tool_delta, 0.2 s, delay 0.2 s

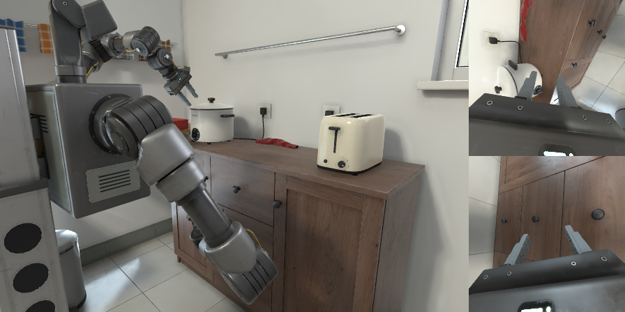R -55 505 997, 18 45 88, 9 -89 44, 70. L -184 31 1217, 48 74 47, -54 67 -51, 40. Base. Camera 1080, 0 23 97, 100 1 0

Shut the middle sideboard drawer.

done
